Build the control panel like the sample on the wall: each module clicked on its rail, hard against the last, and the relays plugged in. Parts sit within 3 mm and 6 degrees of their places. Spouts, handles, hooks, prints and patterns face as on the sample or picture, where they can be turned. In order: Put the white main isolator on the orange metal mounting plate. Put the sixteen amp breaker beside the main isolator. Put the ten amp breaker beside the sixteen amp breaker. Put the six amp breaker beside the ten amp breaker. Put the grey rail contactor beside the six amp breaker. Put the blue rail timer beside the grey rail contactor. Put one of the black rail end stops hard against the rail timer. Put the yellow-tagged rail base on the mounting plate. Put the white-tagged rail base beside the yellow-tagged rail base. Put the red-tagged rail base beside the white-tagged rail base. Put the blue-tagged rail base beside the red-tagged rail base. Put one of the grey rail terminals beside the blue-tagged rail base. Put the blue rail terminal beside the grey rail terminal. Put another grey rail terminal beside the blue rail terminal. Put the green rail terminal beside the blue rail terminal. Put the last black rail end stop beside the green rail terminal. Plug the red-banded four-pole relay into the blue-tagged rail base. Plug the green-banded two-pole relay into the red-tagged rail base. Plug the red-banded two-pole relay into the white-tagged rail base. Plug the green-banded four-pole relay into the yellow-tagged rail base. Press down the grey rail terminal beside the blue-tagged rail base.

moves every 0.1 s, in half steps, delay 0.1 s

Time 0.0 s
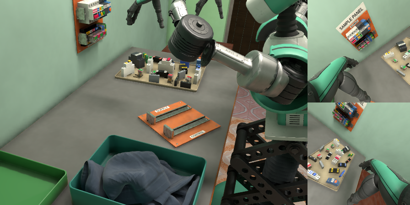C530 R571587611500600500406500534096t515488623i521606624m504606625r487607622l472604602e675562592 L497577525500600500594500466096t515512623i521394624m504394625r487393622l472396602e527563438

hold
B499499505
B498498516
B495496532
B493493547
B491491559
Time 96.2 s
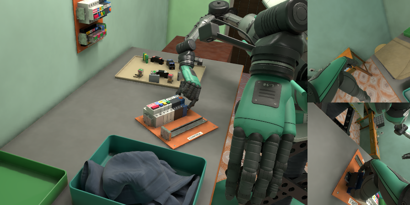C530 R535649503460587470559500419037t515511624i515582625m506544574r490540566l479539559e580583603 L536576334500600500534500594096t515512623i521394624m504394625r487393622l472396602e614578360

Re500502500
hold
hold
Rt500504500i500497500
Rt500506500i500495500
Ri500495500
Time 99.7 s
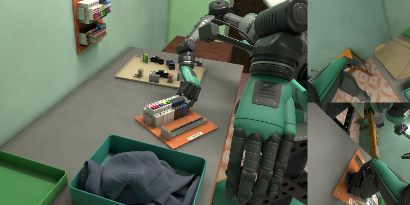C530 R535648503458585469559499419029t515517624i515576626m506545565r490542558l478541552e581584604 L536576334500600500534500594096t515512623i521394624m504394625r487393622l472396602e615578360

R500506500490502511500
R498504498493500509500
R498504498495500507500
R496504497
R496504497498500502500
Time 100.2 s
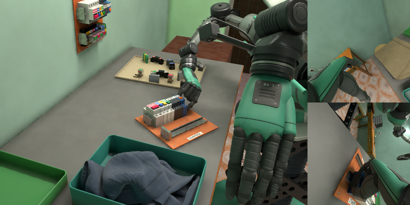C530 R535649503452579463558498419029t514517624i515576625m506545565r490542558l478541553e584587606 L536576334500600500534501594096t515512623i521394624m504394625r487393622l472396602e615578360

hold
R496502497
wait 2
Rt502511499i501490499m500499501
R496504499t502520497i502480496r500500501l501500501
R498506500t504531492i504470491r500501500l501500500
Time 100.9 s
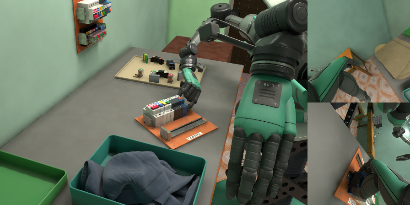C530 R534650503451579462558497419028t515518624i515576626m506544565r490542558l478541553e584587606 L536576334500600500534501594096t515512623i521394624m504394625r487393622l472396602e615578360

R498510498t503532491i504468490m500500499r500501499
R498514498t504532491i504467490m500501498r500501498l500501498
R498518500i504468490
R498522500m500501498
R498524500t506532491r500500499
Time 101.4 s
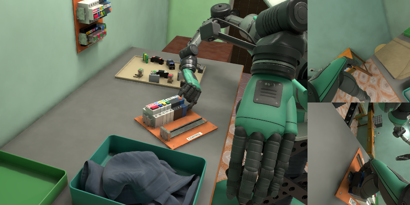C530 R534650502450578462558498419027t512519624i514575625m506545564r490543557l478542551e584587606 L537576334500600499534501594096t515512623i521394624m504394625r487393622l472396602e615578360

R498524500
hold
Rt506532491
R498522500503498496500
R498520500t506528493i504471492
R500516500t506521496i503478495
R500512500t506517498i503482497
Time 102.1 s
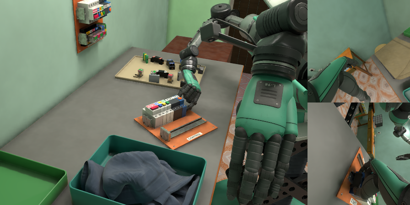C530 R534651503450578463558498418027t510518624i514575625m506545563r490543556l478542551e584588606 L537576334500600500534501594096t515512623i521394624m504394625r487393622l472396602e615578360

R500508500t506513498i503486498
R500504500t506511499i503488499
R500500500t505510499i502490499
R502498500t504508500i501491499e496492497
R502496500t503507500i501491499m500500501
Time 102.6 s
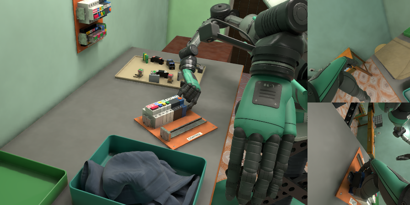C530 R534650502451579463558498419028t512517624i514576625m506545563r490543556l478542551e584587606 L536576334500600500534500594096t515512623i521394624m504394625r487393622l472396602e615578360

R502494500i501492499m500499502r500500501l500499501
R502494500t501507499i501493499r500500502
R502494502m500499502r500499502l501499502
R502494502t500506499m500500502r500499502
Ri501494499
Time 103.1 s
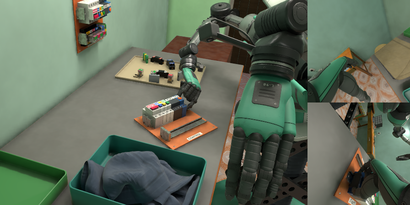C530 R534649503451579463558498419029t513517624i515576625m506544565r490542558l479541553e584586606 L536576334500600500534501594096t515512623i521394624m504394625r487393622l472396602e614578360

Rm500500502l500500501
Rr500500501l500500501
hold
hold
R500494500t500514498i502487498m500500501r500500501l500500501
R500490500t501525495i503477495m501500500
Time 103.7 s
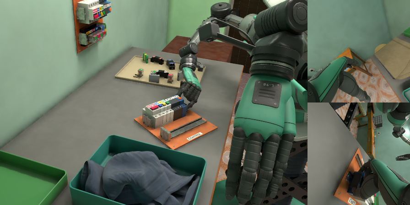C530 R534648503451579463558498419028t512517624i515576625m506544568r490542560l478540554e584586606 L536576334500600500534501594096t515512623i521394624m504394625r487393622l472396602e614578360

R500490500t502534490i504468490m500500498r500500498l500500499
Rm500500497l500501498
R500506500t504533491m500500497
R500514498t505532491m500501497r499501498l500501498
R500516498
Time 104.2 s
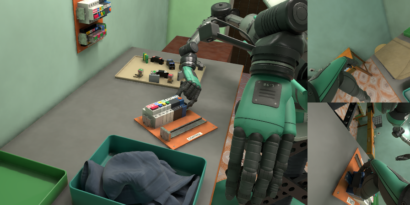C530 R534649503452579463558498419026t510518624i516575625m506544564r490542558l478541552e584586606 L536576334500600500534501594096t515512623i521394624m504394625r487393622l472396602e615578360

R498514500
R498512500
R500514500
R500520500
R500526500
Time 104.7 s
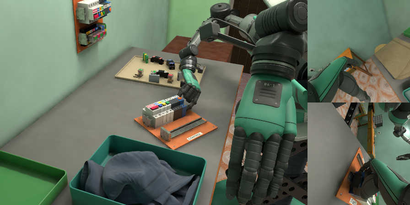C530 R534651502450579463558498418027t509518624i514575625m506545563r489543557l478542552e583587606 L537576334500600500534501594096t515512623i521394624m504394625r487393622l472396602e615578360

R500528500t508532491r500501499
R500530500
hold
hold
hold
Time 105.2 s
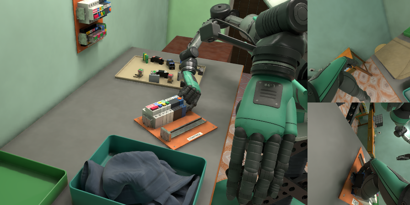C530 R534653503450578463558498418027t507518623i514575625m506545563r490543556l478542551e584588606 L537576334500600500534501594096t515512623i521394624m504394625r487393622l472396602e615578360

R498514500t510529493i505472492l501500499
R498508500t509522496i503478495m500500499
R500504500t509517498i503483497
R500500500t508514499i502486498
R500498500t507512499i503489499
R502496500t505510499i502491499
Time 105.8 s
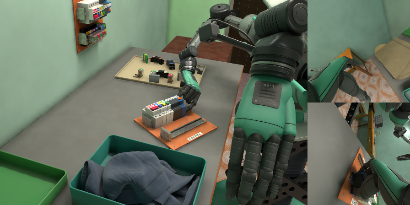C530 R534652502451579463558498419028t510517624i515575625m506545562r490543556l478542551e583588605 L536576334500600500534500594096t515512623i521394624m504394625r487393622l472396602e614578360

R502496502t503509499i501492499m500500501
Rt502508499l500500501
R502498502t501507499i500493499m500499502r500499501
Rm500499502r500499502l500499502
Rt501506499i501493499m500499503l501499502
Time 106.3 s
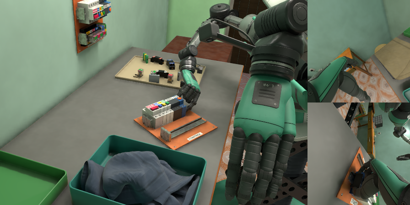C530 R534651502451579463558498419028t511517624i515576625m506544564r490542557l478541552e583587605 L536576334500600500534500594096t515512623i521394624m504394625r487393622l472396602e614578360

Rr500499502
Rm500500502l501500501
Rt502506500l500500501
R502498500t502507499r500500501
R500494500t501508499i501491499
R500490502t501509499m500500499r500500499l501500499e500490500
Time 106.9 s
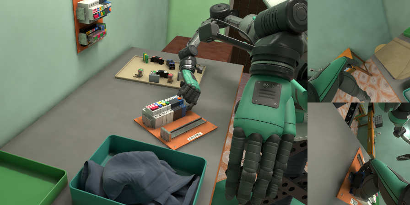C530 R534651502452579463558498419028t511517624i515576625m506544567r490542559l478541554e583587605 L536576334500600500534500594096t515512623i521394624m504394625r487393622l472396602e614578360

R500488502
R500488500m500500498r500501498
hold
hold
hold
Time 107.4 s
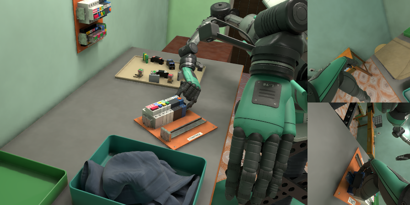C530 R534648502452579463558498419028t511517624i516576625m506544565r490542558l479541553e584586606 L536576334500600500534501594096t515512623i521394624m504394625r487393622l472396602e614578360

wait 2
R498504498
R498510498
R498512500
R498512500
R498510498
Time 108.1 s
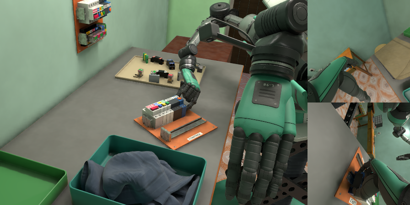C530 R534650502451579463558498419028t511517624i516576625m506544565r490543558l479541553e583586605 L536576334500600500534501594096t515512623i521394624m504394625r487393622l472396602e614578360

hold
R498504500
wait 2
Rt501506499i501494499
Rt500502500i500498500
Rt500499500i500501500
Rt500498500i500501500
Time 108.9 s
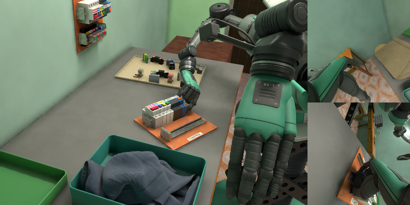C530 R533652502451579463558498419030t511516624i515578626m506544565r490543558l479541553e582587605 L536576334500600500534501594096t515512623i521394624m504394625r487393622l472396602e614578360

Rt500498500i500502500
Rt500497500i500502500
Rt499496500i500503500
Rt499496500i500503500
Rt499496500i500503500
hold
R500496500i500502500
R500484500t499500500
R500470500t500501500
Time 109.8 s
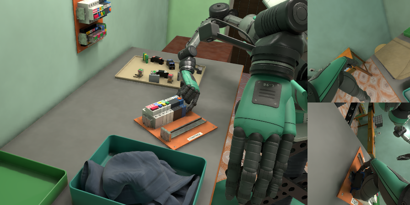C530 R533651502451579463558498419037t511511624i516581625m506544565r490543558l479541553e582586605 L536576334500600500534501594096t515512623i521394624m504394625r487393622l472396602e614578360

R500464500t500502500
R500468500i499500500
R500480500
Rt504501501i499499500m500499510r500498508l500498507
Rt505506500i500494500m500499508r500498507l500499506
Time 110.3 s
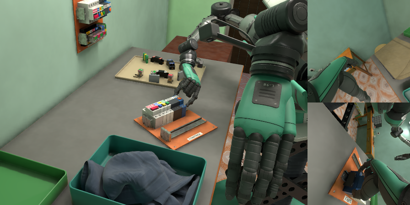C530 R533644502452579463558498419036t511512624i516582626m506544565r490542558l479541553e584585606 L536576334500600500534501594096t515512623i521394624m504394625r487393622l472396602e614578360

Rt504507500i500493500m500500503r500499503l500500502
Rt502509499i500490499r500500497
R500498500505500497500t501519497i501481497m500500497r500500497
R498496500507498491500t502529493i503472492m500500497r500500497l501501498
R496494497513498484500t502529491i503473491m500500497r500500497l501501498
